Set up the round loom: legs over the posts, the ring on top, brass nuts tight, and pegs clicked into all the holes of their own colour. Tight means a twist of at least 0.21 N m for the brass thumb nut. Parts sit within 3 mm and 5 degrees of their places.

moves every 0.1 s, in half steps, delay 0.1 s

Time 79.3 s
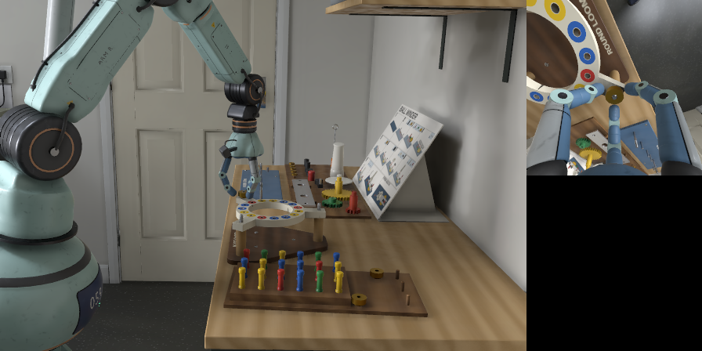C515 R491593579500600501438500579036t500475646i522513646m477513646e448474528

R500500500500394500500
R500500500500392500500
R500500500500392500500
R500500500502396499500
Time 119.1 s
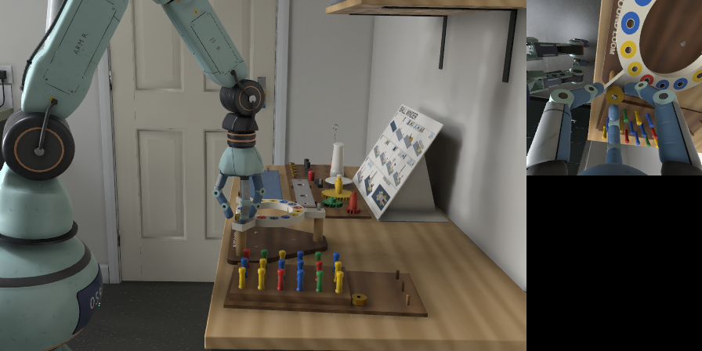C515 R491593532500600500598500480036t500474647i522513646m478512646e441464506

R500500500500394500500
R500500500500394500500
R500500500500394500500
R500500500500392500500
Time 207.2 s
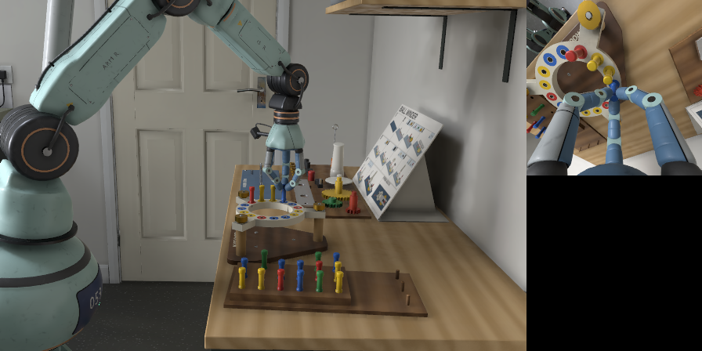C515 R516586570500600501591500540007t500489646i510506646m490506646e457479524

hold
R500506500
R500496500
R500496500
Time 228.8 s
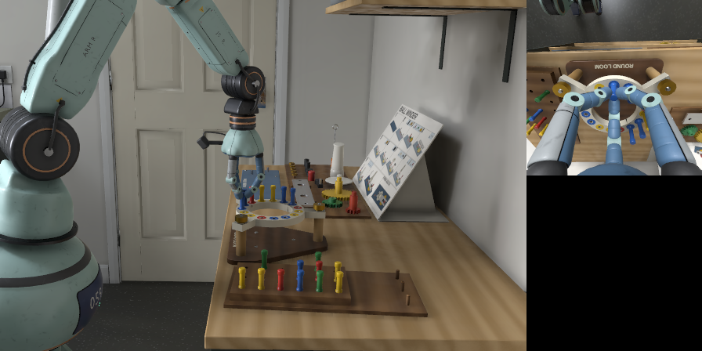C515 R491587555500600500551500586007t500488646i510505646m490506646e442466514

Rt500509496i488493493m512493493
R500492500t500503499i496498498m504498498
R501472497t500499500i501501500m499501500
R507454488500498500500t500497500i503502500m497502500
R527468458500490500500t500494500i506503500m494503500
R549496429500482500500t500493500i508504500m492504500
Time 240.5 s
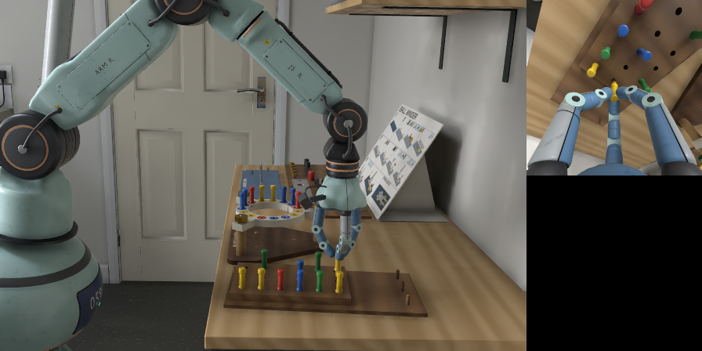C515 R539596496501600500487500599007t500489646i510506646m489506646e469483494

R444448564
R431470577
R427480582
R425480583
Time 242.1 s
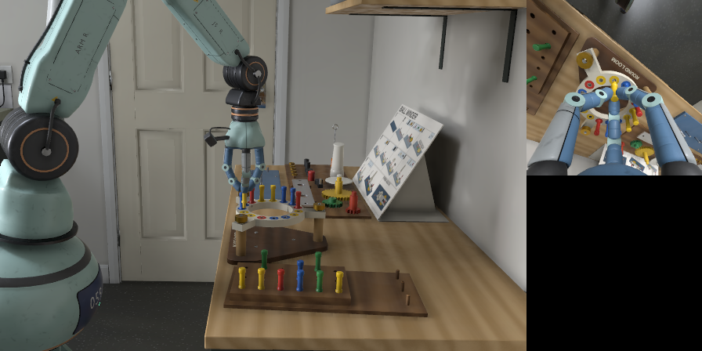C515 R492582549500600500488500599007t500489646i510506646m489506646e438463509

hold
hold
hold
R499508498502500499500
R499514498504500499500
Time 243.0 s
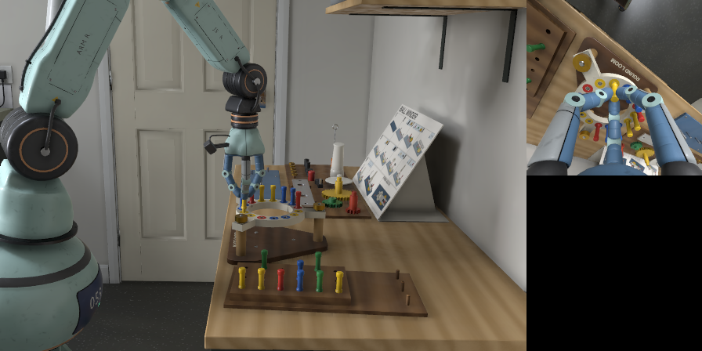C515 R492586548500600502488498599007t500489646i510506646m489506646e440464510

R500528500
R499532498
hold
hold
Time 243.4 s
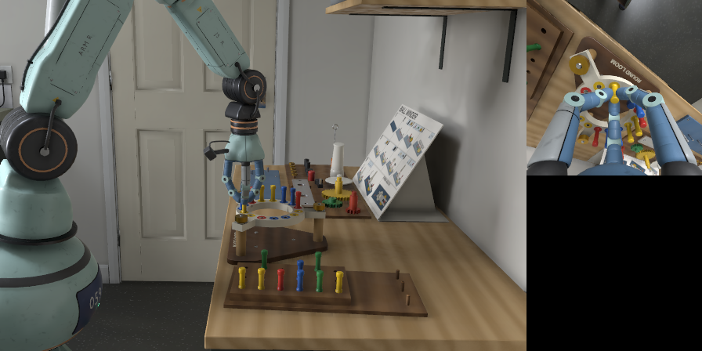C515 R492589548501600503488498599007t500490645i510506645m489506645e442465511

R500504500
R500492500
R500492500
hold
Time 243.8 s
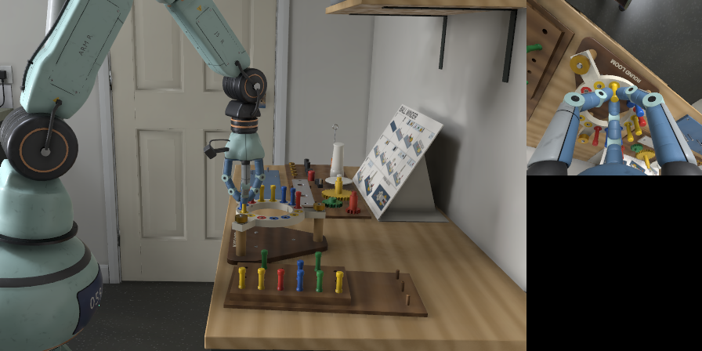C515 R492588548500600502488498599007t500489646i510506646m489506646e441465510

hold
R500494500t500506497i492496496m508496496
R501488497t500500499i499500500m501500500
R501470494500504500500t500498500i502501500m498501500
R502458482500512500500t500496500i503502499m497502499
R510478446500532500500t500492501i506503500m494503500
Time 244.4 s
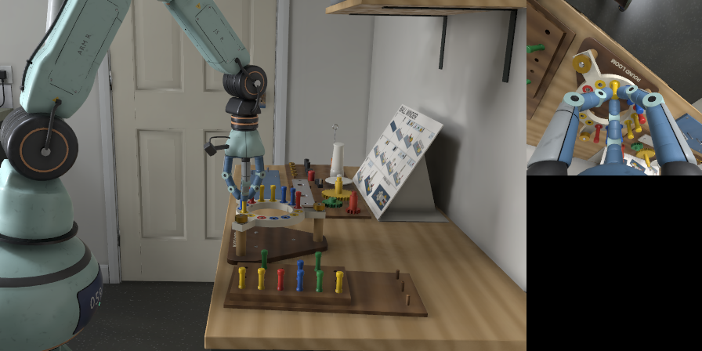C515 R492585548500600502489498599009t500489645i511506646m488507646e440464509

R517506410498552501500t500493501i506504501
R521520390498564501500t500495501i505503501m496502501
R520522389498564501500t500497500
R519522391498564501500m499501500
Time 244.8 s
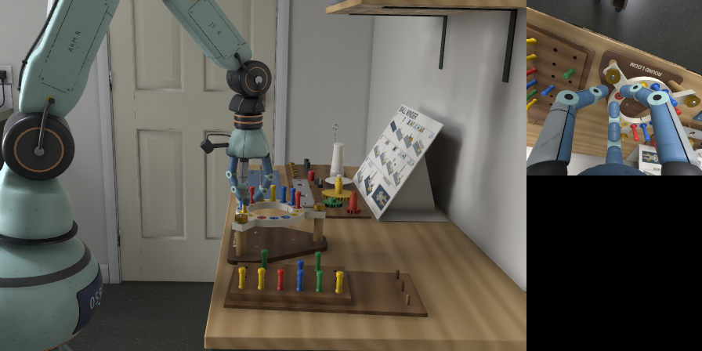C515 R495584531500600502524498597022t500481646i516510646m483509646e437462503

R519522391498564501500t500499500
R521522390497566499500
R521524390497566499500
R520526393498564501500
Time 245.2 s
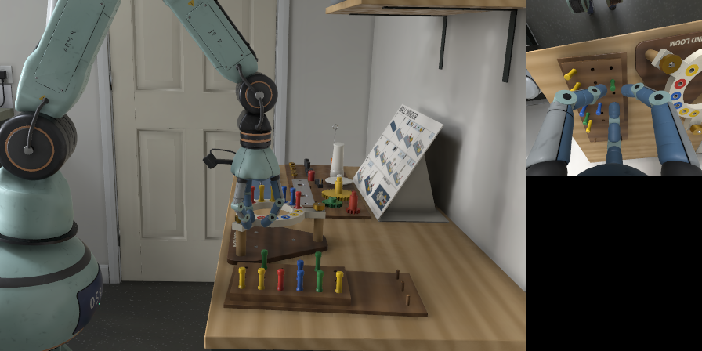C515 R499588510500600502562498578025t500479646i518510647m482510646e440463498

R517528402498558501500
R510538436497538499500
R506542472497516499500
R501528494
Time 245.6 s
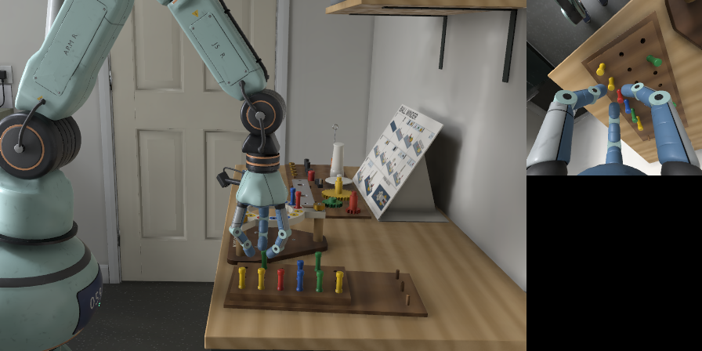C515 R503596486500600501591499541025t500479646i518510647m482510646e447466492

hold
hold
hold
hold
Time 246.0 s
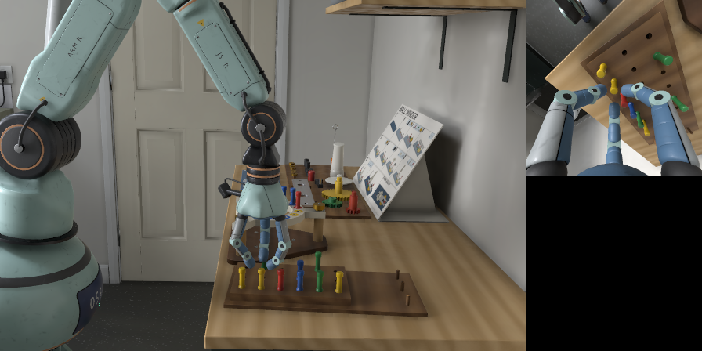C515 R503599486500600501592500540025t500479646i518510647m482510646e450468491

hold
hold
R500510500t500505500i496497500m504498500
R500520500
R500522500t500505500i496497500m504498500
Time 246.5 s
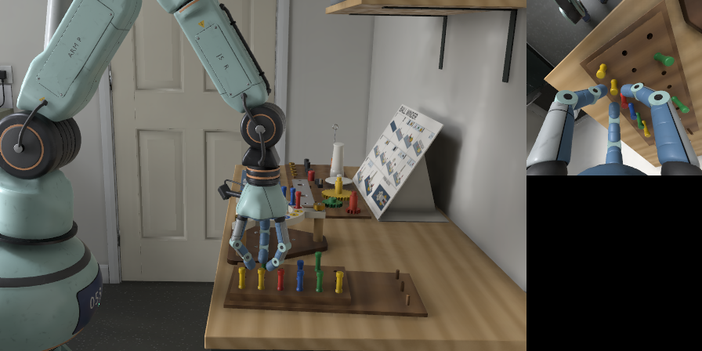C515 R503600486500600500592500540022t500481647i516509647m483510646e450468491

R500518500t500505500i495497500m504498500
R500510500t500505500i495498500m504498500
Rt500505500i495497500m504497500
Rt500505500i495497500m504497500
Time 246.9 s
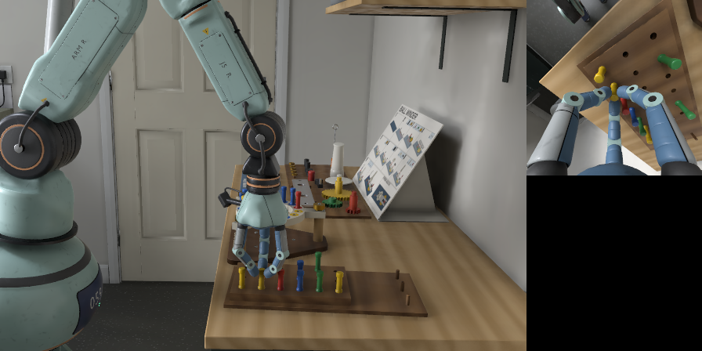C515 R503604486500600500592500540011t500487647i511507647m488507647e453470491

R500496500t500503498i495497497m504498498
R500478500t500507496i489494493m510494494
R503456505498502501500t500512492i484491488m516491489
R511442531498508501500i484491489
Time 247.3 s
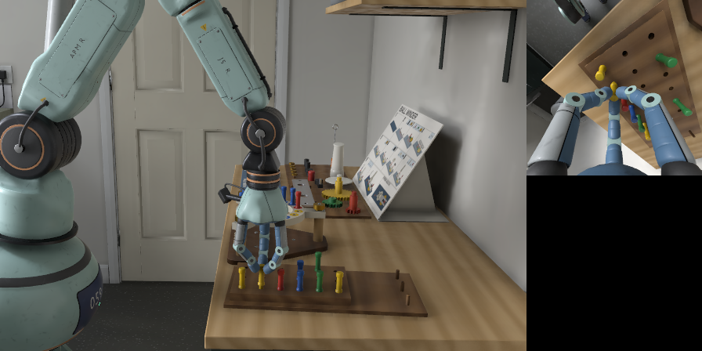C515 R503600486500600500592500540008t500488646i510506647m489506647e451469491

R518440563500516500500
R525454584500522500500
R529470598500526500500
R531478602502526499500
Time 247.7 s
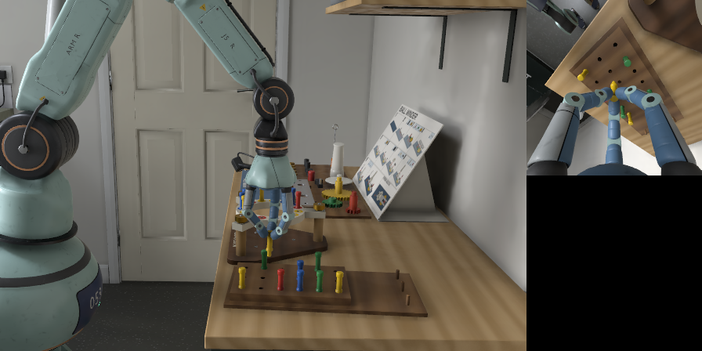C515 R508589500500600499596500527007t500489646i509505646m489506646e445465496

R531478602502528499500
R531478602502528499500
R531478602503526501500
R530478603503528501500
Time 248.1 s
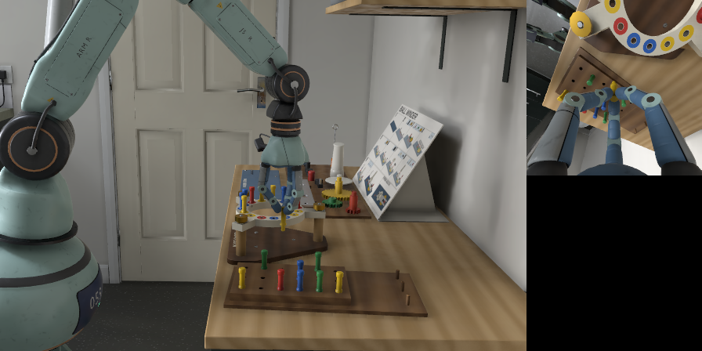C515 R515584523500600499600500507007t500489646i509505646m489506646e448467503

R530478603500528500500
R530478600502526499500
R529482594502526499500
R520504566502518499500
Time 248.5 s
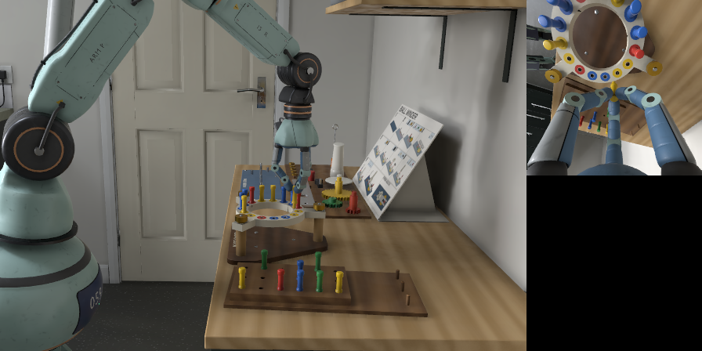C515 R521579545500600500599500486007t500489646i509505646m489506646e453472511

R510524534502508499500
R505518511
R501506502
hold
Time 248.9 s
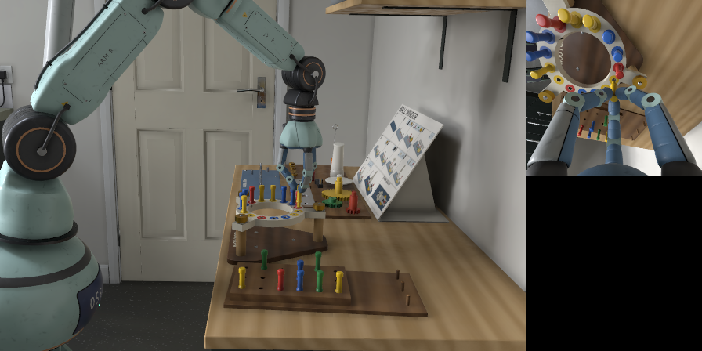C515 R524582552500600500598500480007t500489646i509505646m489506646e457476516

hold
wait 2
Rt500511494i486491491m516492490
hold
hold
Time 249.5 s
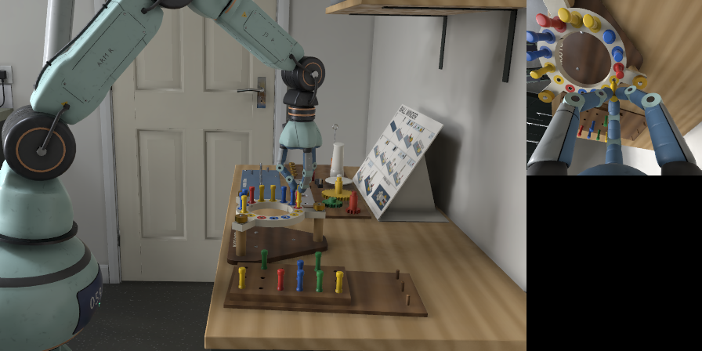C515 R524582552500600500598500480007t500489646i509505646m489506646e457476516

R499508503497500499500
R499516503
R499520503497500499500
R500520500
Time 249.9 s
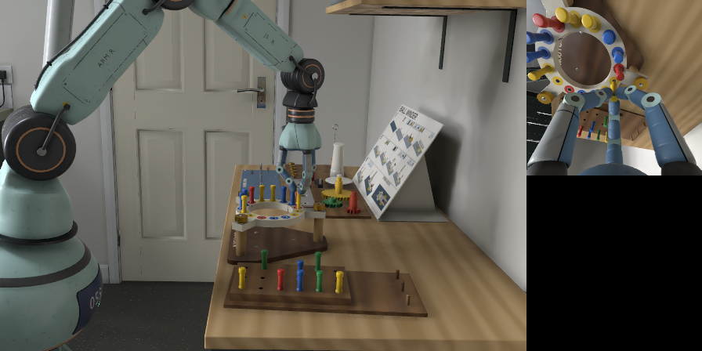C515 R523583552501600499598499480007t500489646i510505646m489506646e458476517

R500522500
R500526500
R500528500
R500530500
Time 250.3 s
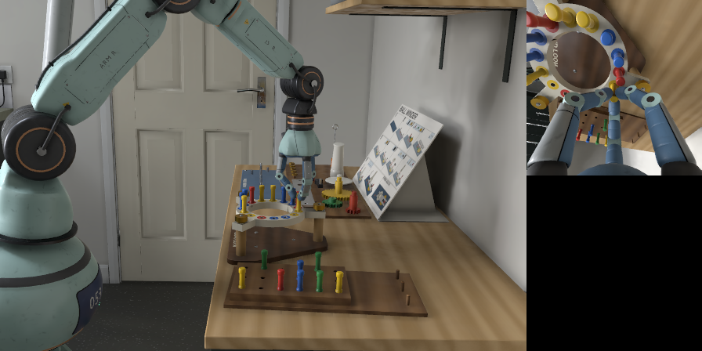C515 R524587552501600498598499480007t500489646i510505646m490506646e459478518

R500524500i485492490m515491491
R500520500
R500508500
R500494500
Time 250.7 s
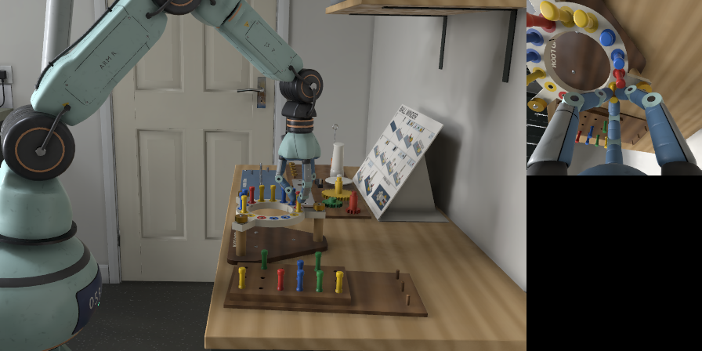C515 R524588552501600498598498480007t500489645i509505645m489506645e460478518

R500494500
hold
hold
R500496500t500506497i492496496m508496496
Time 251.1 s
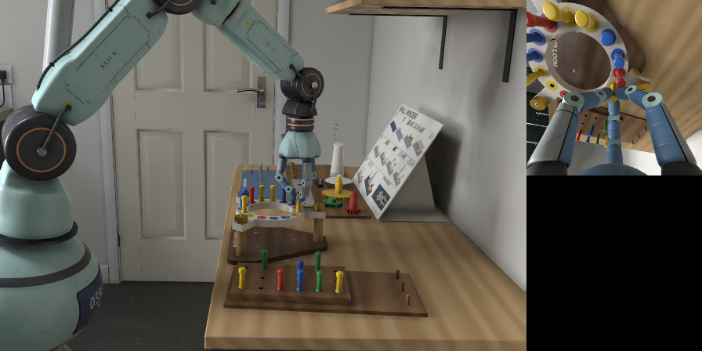C515 R523588552501600498598499480007t500489645i510505645m489506645e459478518

R500490500t500499500i499500500m501500500
R498472497t500498500i502501500m498501500
R494456487t500496500i503502500m497502500
R479470454t500494500i506504500m495503500
